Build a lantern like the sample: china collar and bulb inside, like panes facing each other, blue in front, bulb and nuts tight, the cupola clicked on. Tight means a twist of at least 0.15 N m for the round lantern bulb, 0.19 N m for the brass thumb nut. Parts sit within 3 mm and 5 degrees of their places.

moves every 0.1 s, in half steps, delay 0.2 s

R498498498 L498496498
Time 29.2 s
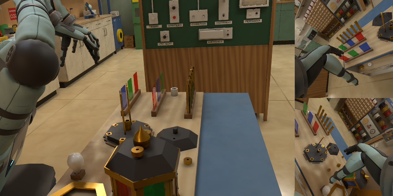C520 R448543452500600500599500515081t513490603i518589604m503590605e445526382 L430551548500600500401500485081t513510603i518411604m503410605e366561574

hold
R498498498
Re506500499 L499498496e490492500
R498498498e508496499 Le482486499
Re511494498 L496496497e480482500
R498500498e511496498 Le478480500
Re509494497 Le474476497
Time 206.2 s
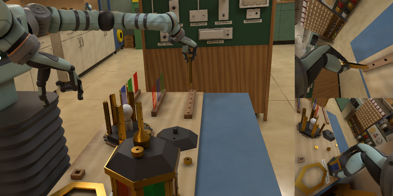C520 R453550394500600500591500542041t513503604i513575605m505537562e372484347 L540574563498598521401500490000t513470604i514454605m505462553e449525578

L470488459498536502500
L470488459500536500500
L472490459500536500500
L472490459498536500500
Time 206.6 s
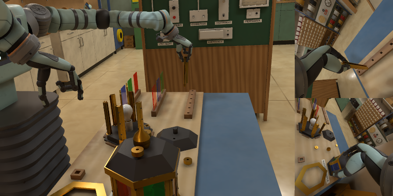C520 R453550394500600500591500542041t513503604i513575605m505537562e372484347 L534571554503598521401500517000t513470604i514454605m505462553e445523583

L470492459498536500500
L470494459498536500500
L471492457498536500500
L472492459498534500500
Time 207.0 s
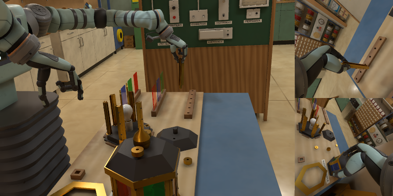C520 R453550394500600500591500542041t513503604i513575605m505537562e372484347 L528570544509598519409500543000t513470604i514454605m505462553e442523586

L472494461500534502500
L472496461500536502500
L472496459498536500500
L472494459498536500500
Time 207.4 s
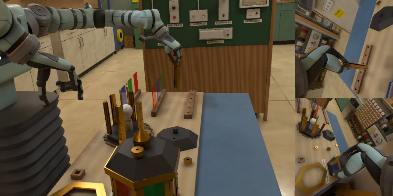C520 R453550394500600500591500542041t513503604i513575605m505537562e372484347 L523569535513598516424499565000t513470604i514454605m505462553e441523587

L470494459500536500500
L470496459500536500500
L472498459498536500500
L472498461498534500500
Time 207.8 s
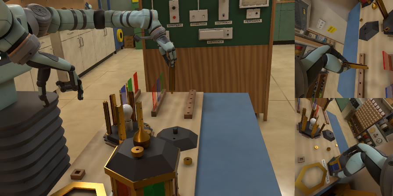C520 R453550394500600500591500542041t513503604i513575605m505537562e372484347 L517569526517598512445500583000t513470604i514454605m505462553e441524587

L472498461500534500500
L472498459500536500500
L472498461500536500500
L472498461500534502500e515506483
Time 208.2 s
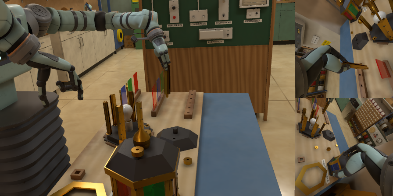C520 R453550394500600500591500542041t513503604i513575605m505537562e372484347 L511569517520598507469500595000t513470604i514454605m505462553e442526585

L472498459498534502500e517506481
L472498461498536500500t502491497i501508497m500500499
L472500461500536500500
L472500461500536500500
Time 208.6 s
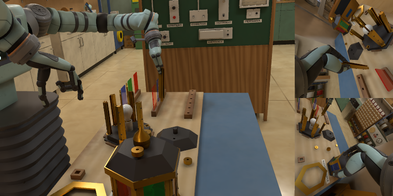C520 R453550394500600500591500542041t513503604i513575605m505537562e372484347 L505569508520598501495500600000t513470604i514454605m505462553e445528582

L472500461500536500500
L472502459500534500500
L472504459498534500500
L472504461498536500500
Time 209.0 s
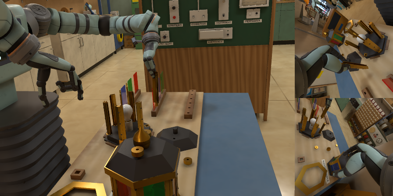C520 R453550394500600500591500542041t513503604i513575605m505537562e372484347 L500570499520598496522500597000t513470604i514453605m505462553e449530577

L472504461500536500500
L472506461500534500500
L474510462500534500500
L475516466500530500500
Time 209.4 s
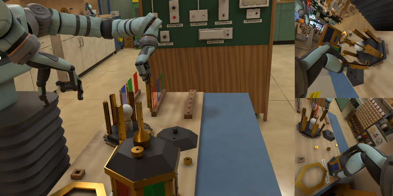C520 R453550394500600500591500542041t513503604i513575605m505537562e372484347 L494572489518598490548500588000t513470604i514453605m505462553e453533570

L483524477500520500500
L490528490500510500500
L496518499
hold
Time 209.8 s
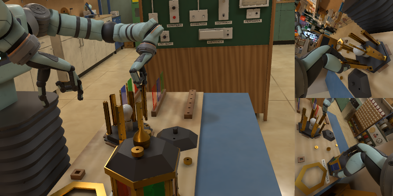C520 R453550394500600500591500542041t513503604i513575605m505537562e372484347 L490577483516598487563500577000t513470604i514453605m505462553e456537562

hold
hold
hold
hold
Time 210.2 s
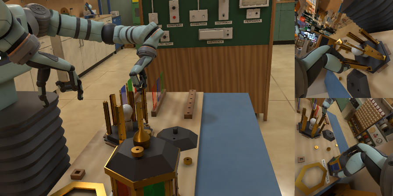C520 R452550394500600500591500542041t513503604i513575605m505537562e372484347 L490579483516598487564500577000t513470604i514453605m505462553e455538562

hold
L498498502
hold
hold
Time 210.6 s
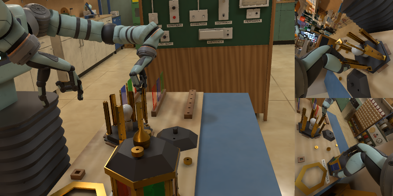C520 R453550394500600500591500542041t513503604i513575605m505537562e372484347 L490578483516598487564500577000t513470604i514453605m505462553e455538562

L498496502
hold
L498498500
L498500500500502500500
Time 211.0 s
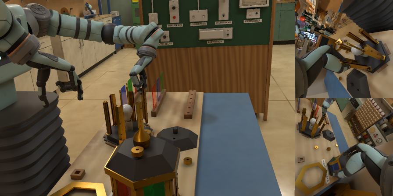C520 R453550394500600500591500542041t513503604i513575605m505537562e372484347 L490579483516598487564500577000t513470604i514453605m505462553e455538562

L498502502
L498502502500502500500
L498502502500502500500
L498502502500502500500
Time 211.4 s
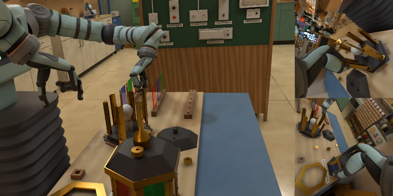C520 R453550394500600500591500542041t513503604i513575605m505537562e372484347 L490579483515598486565500576000t513470604i514453605m505462553e455539562

hold
hold
hold
hold
